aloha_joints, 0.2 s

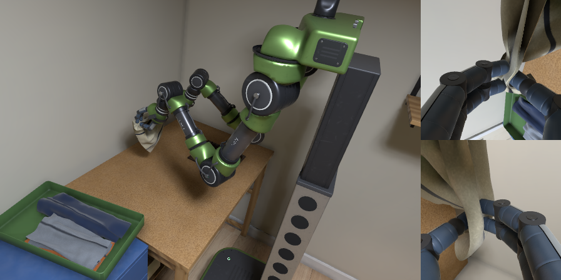R joints -17 13 119 -5 -111 14, 628 -101 345, 87 1 -49, 49 -1 87, 0, tips 0 -23 143, 12 -6 143, -12 -6 144. L joints -17 14 117 -5 -112 14, 636 99 345, 87 -2 -50, -50 -2 -87, 0, tips 0 26 143, 12 11 141, -12 11 141. Torso joints 732. Base. Camera -67 945 939, 33 -79 -52, -88 -45 13
[-0.288, 0.252, 2.042, -0.081, -1.949, 0.242, 0.00, 0.000, 0.026, 0.143, 0.012, 0.011, 0.141, -0.012, 0.011, 0.141, -0.295, 0.226, 2.072, -0.094, -1.945, 0.244, 0.00, 0.000, -0.023, 0.143, 0.012, -0.006, 0.143, -0.012, -0.006, 0.144, 0.732, 0.000, 0.000, 0.000]

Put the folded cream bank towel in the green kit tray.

[-0.282, 0.283, 1.998, -0.077, -1.949, 0.233, 0.00, 0.000, 0.016, 0.140, 0.012, 0.017, 0.137, -0.012, 0.016, 0.138, -0.282, 0.254, 2.035, -0.085, -1.949, 0.235, 0.00, 0.000, -0.008, 0.138, 0.012, -0.017, 0.137, -0.012, -0.016, 0.137, 0.732, 0.000, 0.000, 0.000]
